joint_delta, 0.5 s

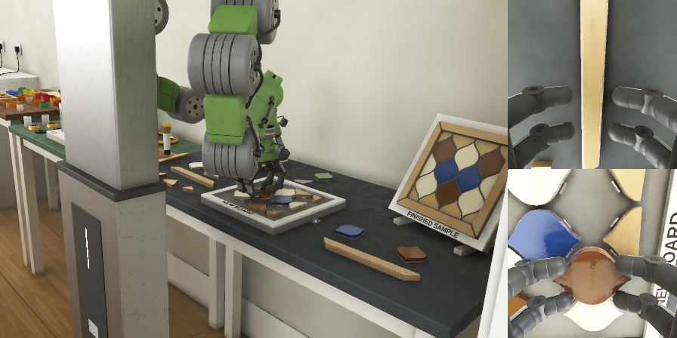R joints -35 -59 66 101 127 139 -19, 256 -74 43, 0 0 -100, -100 -1 0, 39, tips 18 -28 130, 18 26 131, -18 26 131, -18 -27 131. L joints -3 -8 61 51 133 130 -135, 518 178 27, 0 0 -100, -1 -100 0, 32, tips 19 24 131, 18 -24 131, -18 -23 131, -18 23 131. Torso joints 745. Base. Camera -559 -920 463, 65 70 -29, 74 -68 3

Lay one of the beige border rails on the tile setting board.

R500520461501524466524485t500505498i500493497m500492497r500508496 L501508463505526458526499t500500500i500500500m500500500r500500500 B500500500
